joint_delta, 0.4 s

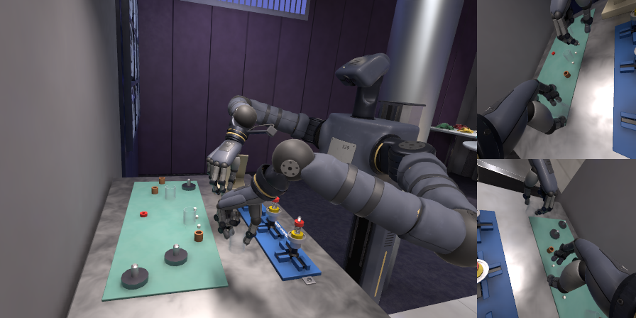R joints 104 22 -94 98 79 -61 44, 540 46 981, 0 0 -100, 78 62 0, 30, tips 15 25 124, 24 69 126, 7 70 126, -10 40 66, -22 39 59. L joints 74 56 -57 93 93 -74 -19, 574 253 960, 1 0 -100, -61 79 0, 29, tips 15 -25 124, 24 -69 125, 6 -69 125, -10 -41 58, -22 -41 53. Torso joints 600. Base. Camera 777 749 1281, -35 -90 -27, -94 34 8

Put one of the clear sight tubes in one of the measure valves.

R459492477347482527456499t500500500i500500500m500500500r500500500l500500500 L518595540669550465603486t501486496i499508498m500507498r500499498l500499498 B500500500
